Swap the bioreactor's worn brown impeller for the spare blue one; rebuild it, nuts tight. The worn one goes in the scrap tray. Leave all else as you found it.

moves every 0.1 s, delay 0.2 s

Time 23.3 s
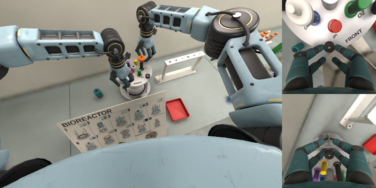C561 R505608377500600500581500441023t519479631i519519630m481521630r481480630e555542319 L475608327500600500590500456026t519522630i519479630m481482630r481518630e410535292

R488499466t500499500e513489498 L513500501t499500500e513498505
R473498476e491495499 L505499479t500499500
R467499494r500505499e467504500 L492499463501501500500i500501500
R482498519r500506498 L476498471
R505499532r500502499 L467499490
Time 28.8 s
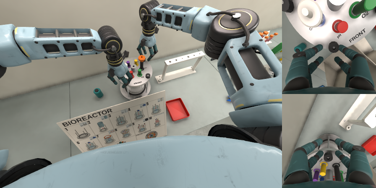C561 R507607375500600500580500441030t519477631i519523631m481523631r481475632e559540318 L475607331500600499589500455032t518526632i519477631m481477631r481523631e412535293

R481497518r500508498 L476497469
R504498530r500503499 L466499488t500501500
R526499520 L479499518i500507499
R535500502m500492498 L501500537i500502499
R520502479m500490498 L524501529
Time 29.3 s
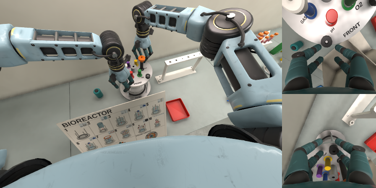C561 R502607377500600499581499441030t519477631i519523631m481532633r481478631e551543320 L473607324501600501589500455031t518523631i519476631m481477631r481523631e407534291

R497501466m500496499r500499500e525487498 L534500509
R475499477m500499500e493494500 L521500480t501492499
R465499494m500501500r500505499e467504500 L498498461t500498500
R481497517r500507499 L475498468
R504498530r500503500 L466499488
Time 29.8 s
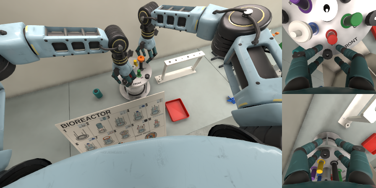C561 R503607370500600500580500440030t519477631i519523631m481522631r481473631e556539317 L478607328500600500589500455031t519523631i519476631m481477631r481523631e411534291

R526499520 L480499518i500507499
R536500503m500492499 L502500537i500503500
R520502479m500490499 L524501529i500501500
R497501465m500496499 L534500509e530498513
R474500477m500499500 L521500480t501493499
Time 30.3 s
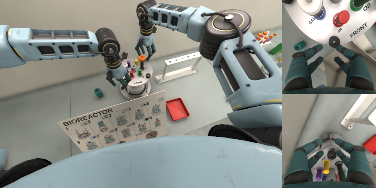C561 R507607378500600500580500441030t519477631i519523631m481525631r481477631e557541319 L473607330501600500589499455036t517530632i519477631m481477631r481523631e410535293

R465499494 L498499461t500498500
R481497517r500507499 L475498468
R504497530r500503499 L466499488
R526499520r500501500 L480499518i500507499
R536500503 L501500537i500503500
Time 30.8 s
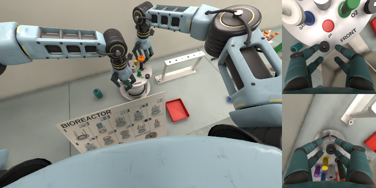C561 R500607374500600499581499441030t519477631i519523631m481527632r481477631e551542318 L475607323500600501589500455033t518523631i519473631m481477631r481523631e407533290

R520502480m500490498 L524501530i500501500
R497501465m500496499 L534500509
R474499476m500499500 L521500480t501493498
R465499494r500505499 L498498461t501498499
R481497517r500507498 L475497469
